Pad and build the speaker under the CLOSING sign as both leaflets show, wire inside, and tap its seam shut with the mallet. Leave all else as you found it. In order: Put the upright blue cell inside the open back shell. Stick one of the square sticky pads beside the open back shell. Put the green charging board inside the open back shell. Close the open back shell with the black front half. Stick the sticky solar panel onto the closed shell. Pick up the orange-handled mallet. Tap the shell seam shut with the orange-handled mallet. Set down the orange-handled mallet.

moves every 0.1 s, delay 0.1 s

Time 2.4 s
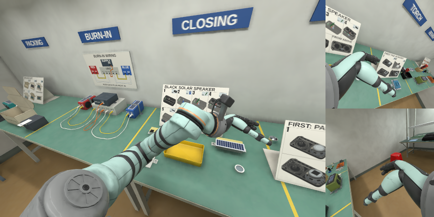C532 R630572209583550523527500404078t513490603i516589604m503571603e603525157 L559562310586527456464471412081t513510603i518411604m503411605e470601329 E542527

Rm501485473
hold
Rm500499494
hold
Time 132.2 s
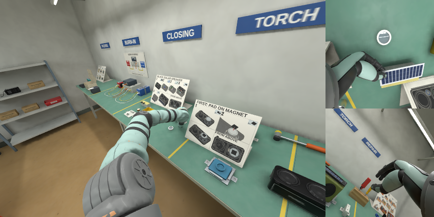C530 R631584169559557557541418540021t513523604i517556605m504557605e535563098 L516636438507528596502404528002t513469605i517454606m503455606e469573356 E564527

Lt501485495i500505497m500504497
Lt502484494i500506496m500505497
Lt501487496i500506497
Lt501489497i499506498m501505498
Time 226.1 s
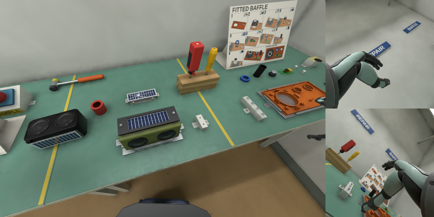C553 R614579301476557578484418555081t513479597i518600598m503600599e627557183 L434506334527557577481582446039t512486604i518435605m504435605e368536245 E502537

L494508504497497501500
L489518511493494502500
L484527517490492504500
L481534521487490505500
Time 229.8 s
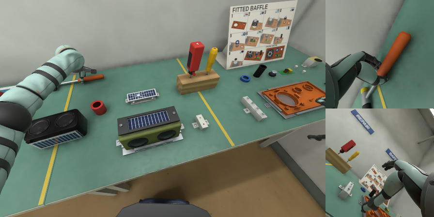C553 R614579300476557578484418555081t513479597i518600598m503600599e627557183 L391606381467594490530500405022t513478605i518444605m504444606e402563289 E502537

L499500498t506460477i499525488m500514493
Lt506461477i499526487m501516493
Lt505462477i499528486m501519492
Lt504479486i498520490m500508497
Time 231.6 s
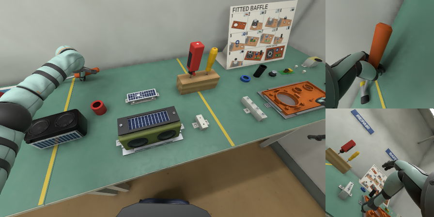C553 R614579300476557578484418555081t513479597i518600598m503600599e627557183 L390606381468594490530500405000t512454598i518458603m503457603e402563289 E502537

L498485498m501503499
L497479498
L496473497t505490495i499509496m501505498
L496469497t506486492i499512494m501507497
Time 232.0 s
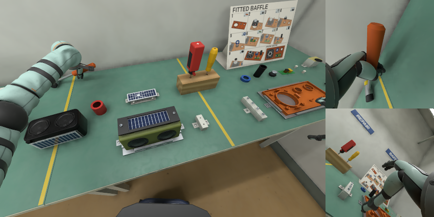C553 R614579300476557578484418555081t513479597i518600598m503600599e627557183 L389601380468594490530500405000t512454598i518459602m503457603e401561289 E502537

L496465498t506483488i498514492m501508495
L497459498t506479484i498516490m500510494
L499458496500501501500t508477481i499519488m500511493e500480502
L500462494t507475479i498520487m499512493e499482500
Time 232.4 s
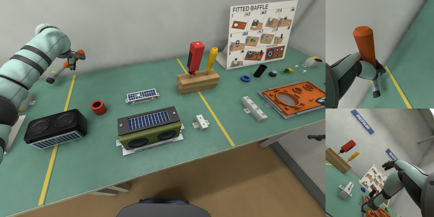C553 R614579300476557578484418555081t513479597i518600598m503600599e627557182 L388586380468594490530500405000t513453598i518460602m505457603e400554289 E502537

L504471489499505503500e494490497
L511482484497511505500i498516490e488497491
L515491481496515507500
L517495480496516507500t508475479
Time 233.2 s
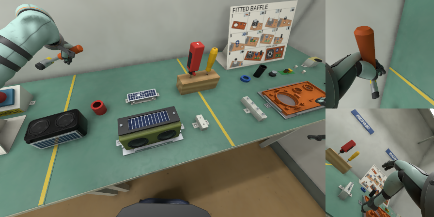C553 R614579300476557578484418555081t513479597i518600598m503600599e627557183 L398573368452588497497495400000t512452597i517464600m504458603e389550281 E502537

L518496485497516508500
L518496485498516508500
L517496486498516508500
L518495487498516508500t509475478
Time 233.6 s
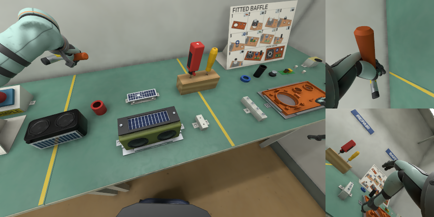C553 R614579300476557578484418555081t513479597i518600598m503600599e627557183 L405572362442581506474489404000t512452597i517464600m504458603e385550277 E502537

L518495488498516509500
L517495489498516509500i498514492
L517494489499516509500
L517494490500515509500
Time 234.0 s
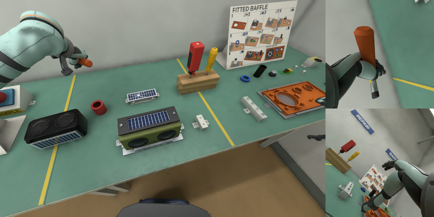C553 R614579300476557578484418555081t513479597i518600598m503600599e627557183 L413570358435574519453481414000t512452597i517463600m504458603e384549276 E502537

L517494491500515509500
L516493492500515509500
L516493492500515509500
L516493493501515509500t509475478
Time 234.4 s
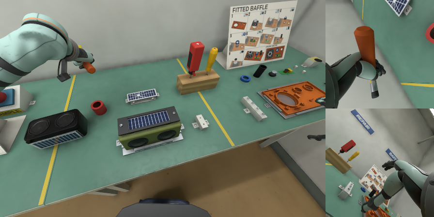C553 R614579300476557578484418555081t513479597i518600598m503600599e627557183 L420568355432565535437473428000t512452597i517464601m504458603e383549275 E502537

L516492494502515509500
L516492495502515510500
L516492496502515510500
L516491497502515510500
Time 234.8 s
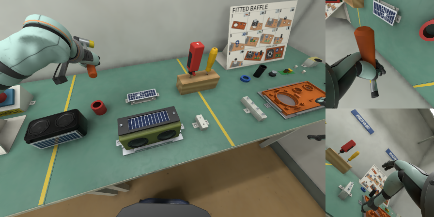C553 R614579300476557578484418555081t513479597i518600598m503600599e627557183 L428565353434555551426463443000t512452597i517464601m504458603e384548276 E502537

L516491497503515510500t509474478
L516491498504515510500i498513492
L515491499504514510500
L515491499504514510500t510475477i498514491m501512493
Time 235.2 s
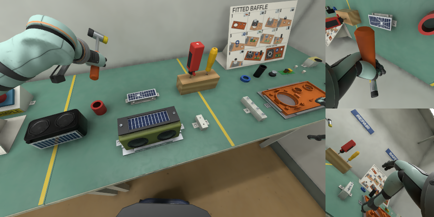C553 R614579300476557578484418555081t513479597i518600598m503600599e627557183 L435561353440543568421453460000t512451597i518463601m504458603e385548277 E502537

L515491500504514510500
L515490501505514510500
L514490501505514510500m501512494
L514490502505514510500t510475478
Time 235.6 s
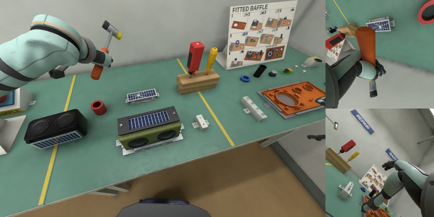C553 R614579300476557578484418555081t513479597i518600598m503600599e627557183 L443558354450530582423442474000t512451597i518463601m503458603e387548279 E502537

L514490503506513510500
L514490504506513510500m501512493
L513490505506512510500
L511491506506511508500
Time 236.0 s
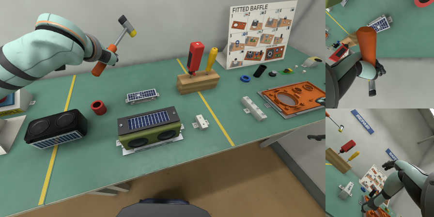C553 R614579300476557578484418555081t513479597i518600598m503600599e627557183 L450554356465517592429431486000t512450597i518463601m504458603e389548281 E502537

L508493505505508506500
L504495503503505503500
L502496501502503501500t510477479i498516490
L500497499t510478480m501510494
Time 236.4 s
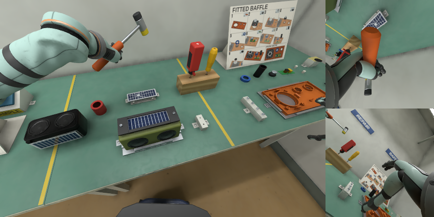C553 R614579300476557578484418555081t513479597i518600598m503600599e627557183 L454551359476508597435424490000t512448596i518462601m503459603e390549283 E502537

hold
hold
B500500501
B496500507
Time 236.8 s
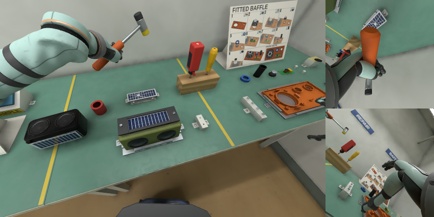C553 R614579300476557578484418555081t513479597i518600598m503600599e627557183 L454551359476507597436424490000t512448596i518462601m504459602e390549283 E502537

B488500519
B480500532
B473501544
L498496496500500498500 B467501555
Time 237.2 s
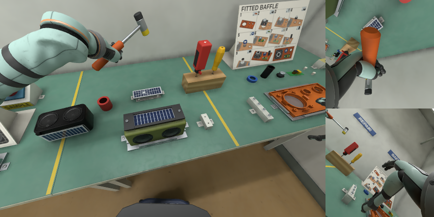C553 R614579300476558578484418555081t513479597i518600598m503600599e627556181 L454551359476507597436424490000t512448596i518462601m504459602e390548281 E502537

B462500564
B459499569
B457499572
B456499573
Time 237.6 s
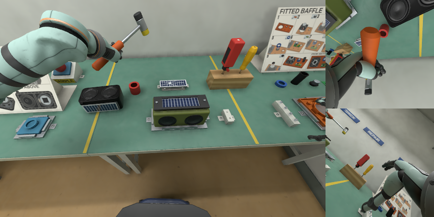C553 R614579300476557578483418555081t513479597i518600598m503600599e627557182 L454551359476508597435425490000t512448596i518462601m504459602e391549282 E502537

B457500571
B461500565
B466500558
B471500548
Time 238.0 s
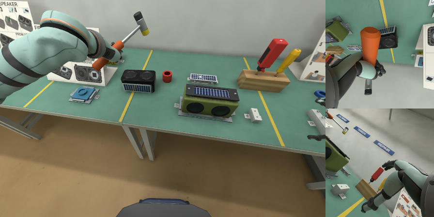C552 R614579301476557579483418555081t513479597i518600598m503600599e628557184 L454551360477508597435425490000t512448596i518462601m504459602e391549283 E502537

B478500536
Li498517490 B486500524
B494500511
Li498517489
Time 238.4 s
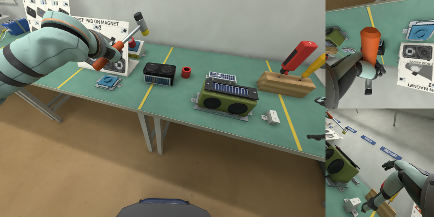C552 R614579301476557579484418555081t513479597i518600598m503600599e627557184 L454551360477508597435425490000t512448596i518462601m504460602e391549284 E502537

hold
hold
hold
hold
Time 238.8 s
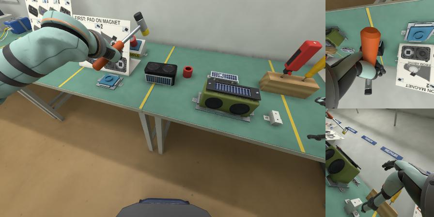C553 R614579300476558578484418555081t513479597i518600598m503600599e627557182 L454551359476508597435424491000t512448596i518462601m504460602e390549282 E502537

hold
hold
L500517501502501498500
L500533502503502498500t511479480
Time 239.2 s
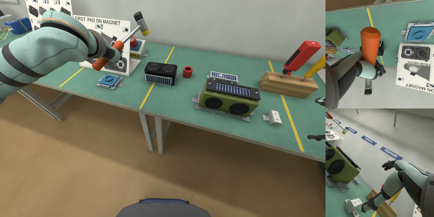C553 R614579300476557578484418555081t513479597i518600598m503600599e627557183 L454551360476508597435424490000t512448596i518463601m504460602e390549283 E502537

L499523501t511479481
L499512499499501500500
L499534497491501505500
L499564497483500512500
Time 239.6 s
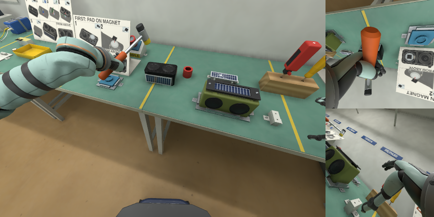C553 R614579300476557578484418555081t513479597i518600598m503600599e627557183 L454562360478507597434425491000t513448596i518463601m504460602e389555281 E502537

L499578498479500515500
L499569498481500513500
L499509498497500501500t509479481i498518488m501510494
L500446499513500489500t509479482
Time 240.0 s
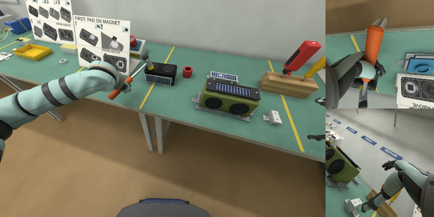C553 R614579300476557578484418555081t513479597i518600598m503600599e627557183 L454593360475529592451414514000t513448596i518463601m504461602e395562284 E502537

L500419499520500485500
L500421499521500485500i498517489
L500450500514500490500m501508496
L500482500
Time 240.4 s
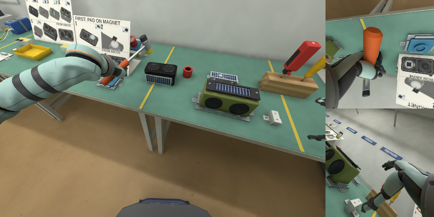C553 R614579300476557578484418555081t513479597i518600598m503600599e627557183 L454565360478510597436424493000t512448595i517463601m503462601e390555281 E502537

hold
L499498499t510480482m501508495
hold
hold
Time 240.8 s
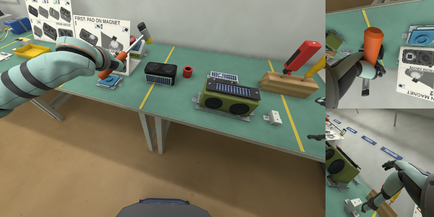C553 R614579300476557578484418555081t513479597i518600598m503600599e627557183 L454561360479507597434426490000t512447595i518463601m504462602e389554281 E502537

L496499500499500500500
L493499502497500500500
L494498501t510480483i498518489
L497504500498500500500
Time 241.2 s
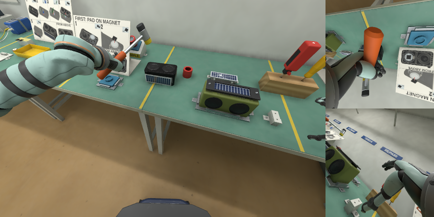C553 R614579300476557578484418555081t513479597i518600598m503600599e627557183 L453561361479509597435425492000t512447595i517463601m504462601e389553281 E502537

L499534498491500506500i498518488
L499564497483500513500i498519487
L498578498479500516500
L499568498482500513500i498518488
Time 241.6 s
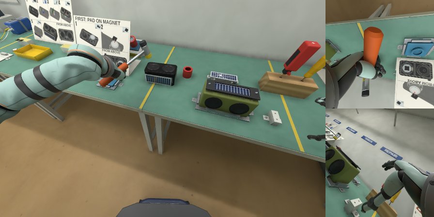C553 R614579300476557578484418555081t513479597i518600598m503600599e627557183 L452577361477520595443418504000t512447595i517463601m504463601e391557282 E502537

L500509498497500501500t509480483m501507496
L500446499513500489500
L500420499520500484500i498519487
L500422499520500484500t510480483i498518488e489486492
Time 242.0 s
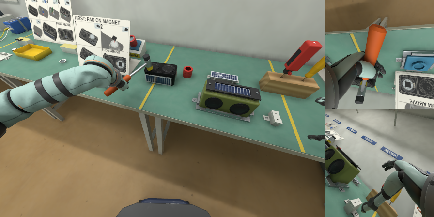C553 R614579300476557578484418555081t513479597i518600598m503600599e627557182 L452583361476525594446416508000t512447595i517463601m504465600e392558282 E502537

L500451500513500490500
L500483500
hold
L499498499
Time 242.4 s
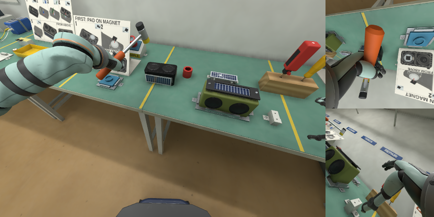C553 R614579300476557578484418555081t513479597i518600598m503600599e627557183 L453561361479510597435425493000t512447595i517463601m504465600e389554281 E502537

hold
hold
L500499499498500501500
L501500500496500502500
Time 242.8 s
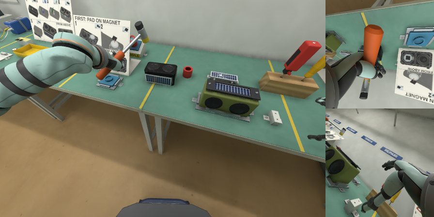C553 R614579300476557578484418555081t513479597i518600598m503600599e627557183 L452561361479510597435425493000t512447595i517463601m504465600e389553281 E502537

L501499500498500501500
L499504499498500501500
L498533498491500507500
L498564498483500513500
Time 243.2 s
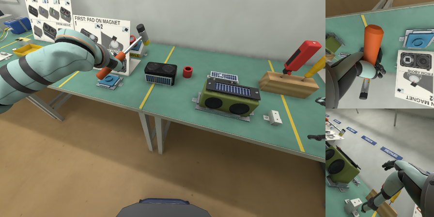C553 R614579300476557578484418555081t513479597i518600598m503600599e627557183 L453563362478514597437422497000t512447595i517463601m504465600e390553282 E502537

L499578498480500515500
L499567497482500513500t510481483
L499509497497500501500t509481484i498519487
L500447499513500489500
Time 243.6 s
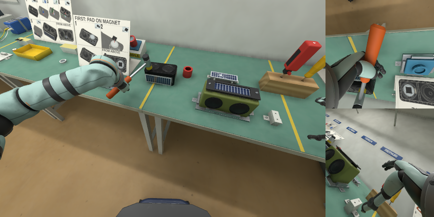C553 R614579300476557578484418555081t513479597i518600598m503600599e627557183 L452594361473534590455413520000t512447596i517463601m504466600e396560286 E502537

L500420499520500484500t509482486i498518488m500504498
L500421500520500485500t509487491i498513493m500501500
L500451500513500490500t509485489i498515491m500503499
L500483500t510482485i498518488m500504498
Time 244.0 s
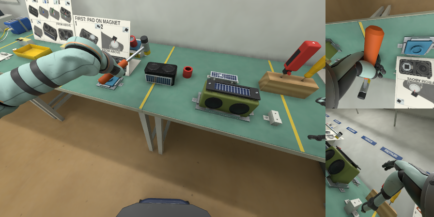C553 R614579300476557578484418555081t513479597i518600598m503600599e627557183 L453566362478516596439421499000t513447596i518463602m504465600e390553282 E502537

Lt510480483i497520486m501505497
Lm500506496
hold
Li498518488
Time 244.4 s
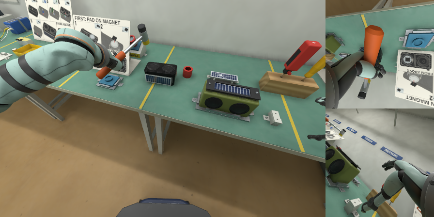C553 R614579300476557578484418555081t513479597i518600598m503600599e627557183 L453562362478513597437422496000t513447596i517464601m504466600e390552282 E502537

L499504499499500500500
L498534499491500506500
L498565498483500513500
L498579498480500516500
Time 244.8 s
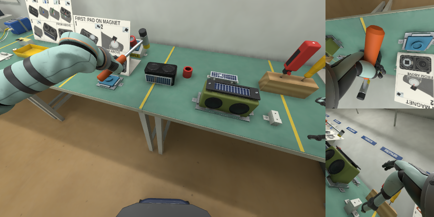C553 R614579300476557578484418555081t513479597i518600598m503600599e627557183 L452569362478518596441420501000t513446596i517464601m504466599e391553283 E502537

L498569498482500513500i498519487
L499510498497500501500t508481484m500504498
L500447499513500489500
L500420499519500484500i498519487
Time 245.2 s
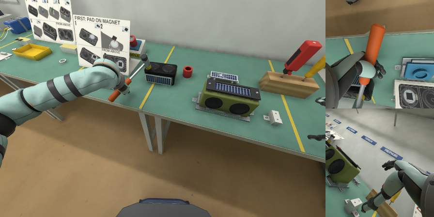C553 R614579300476558578484418555081t513479597i518600598m503600599e627557182 L452592361474532591453413517000t513446596i517464601m504467599e395559285 E502537

L500421500520500484500t510481484i498518487
L500451500513500490500t510482484
L500483500505500496500m500504497
Li498517488
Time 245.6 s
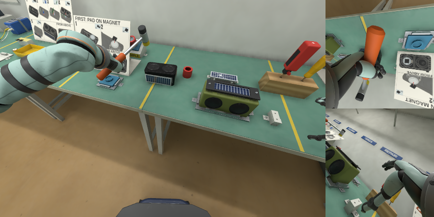C553 R614579300476557579484418555081t513479597i518600598m503600599e627557183 L452563362478514597437422497000t513446595i517465600m504467599e390552282 E502537

hold
Lt510482485
hold
L500497500
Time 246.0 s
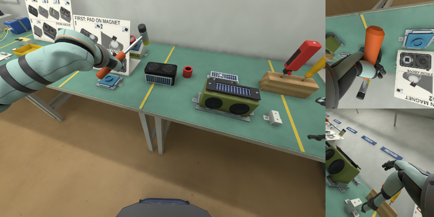C553 R614579300476557578484418555081t513479597i518600598m503600599e627557183 L452562362478513597437423496000t513446595i517465600m504467598e389552281 E502537

L502498511
L503498521500500499500
L504498525
L504498524500500500500
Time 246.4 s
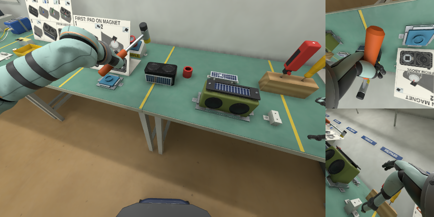C553 R614579300476557578484418555081t513479597i518600598m503600599e627557183 L453562367478513597437423496000t513446595i517465600m504467598e392552284 E502537

L502498513
L500503502499500500500
L499532498491500506500m500505497
L498564497483500513500
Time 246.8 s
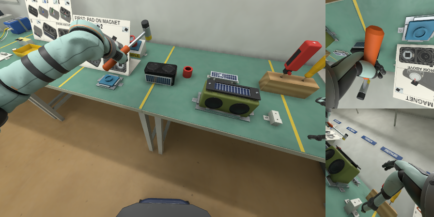C553 R614579300476557578484418555081t513479597i518600598m503600599e627557183 L454563374478515596438422498000t513446595i517465600m504467598e397553287 E502537

L498578498480500516500
L498568498483500514500
L499509497497500502500t508482485i498518487m500503499
L501447498513500489500
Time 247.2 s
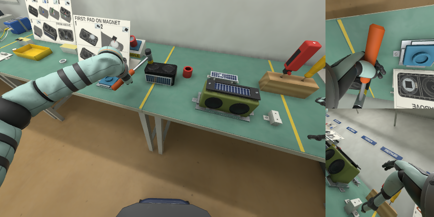C553 R614579300476557578484418555081t513479597i518600598m503600599e627557183 L454594374473534590456412520000t513446595i517465600m504468598e404560291 E502537

L501420499520500483500e483485491
L500422500519501484500t509485489i498515491e487487493
L500452500512501490500t510483486i498517489m500504497
L500484500505500496500
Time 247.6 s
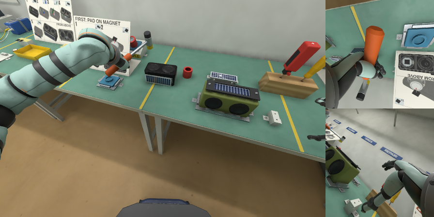C552 R614579300476557579484418555081t513479597i518600598m503600599e627557183 L455566374478517596440420500000t512446595i517465601m504467599e398554288 E502537

L499496500i498519486
Li498519487
Li498518487
hold
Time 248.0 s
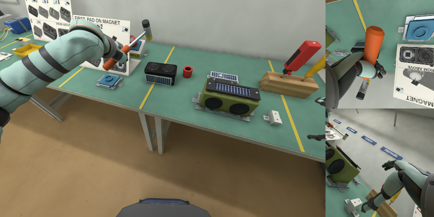C553 R614579300476557578484418555081t513479597i518600598m503600599e627557183 L455562374478514597437422497000t512446595i517465601m504467598e397553287 E502537

L499504499499500500500
L499534499491500506500i498517488
L498565498483500513500
L497578498480500517500m500505497
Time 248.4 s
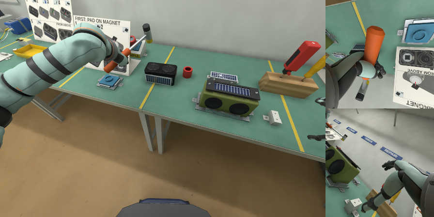C553 R614579300476557578484418555081t513479597i518600598m503600599e627557183 L454569374478519596441419502000t512446595i517465600m504467598e398555288 E502537

L498568497482500515500
L500509497497500502500t508483486i498518487m500503499
L500447499513500489500
L500420499520500483500
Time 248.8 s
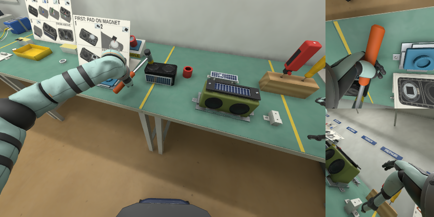C553 R614579300476558578484418555081t513479597i518600598m503600599e627557182 L454592373473533590455413519000t512446595i517465600m504468599e404560290 E502537

L501422500519500483500t510483486i498517488m500504497
L500451500512501489500
L499483500
L499497500
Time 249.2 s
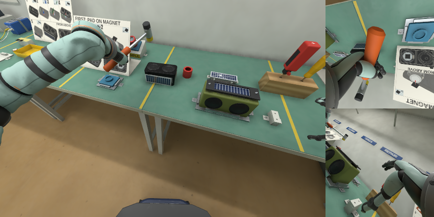C553 R614579300476557578484418555081t513479597i518600598m503600599e627557183 L454563374478515596437422498000t512445595i517465600m504468598e397553288 E502537

hold
Lm500505497
hold
L499509498498499502500
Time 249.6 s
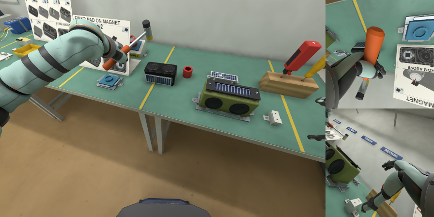C553 R614579300476557578484418555081t513479597i518600598m503600599e627557183 L454563374479515597437422498000t512445595i517465600m504468598e397553287 E502537

L497568499483499514500t510484487
L496608498472500522500i498517489
L499518499495500504500
L501408500522500481500t508484487i498518487m500503499
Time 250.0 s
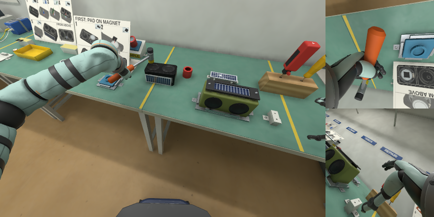C553 R614579301476557578484418555081t513479597i518600598m503600599e627557183 L453590374474532591453413517000t512446595i517465600m504468598e403559291 E502537

L500412497521500482500t509484487i498518487m500504497
L499465496509501492500
L500494500i498517488
hold
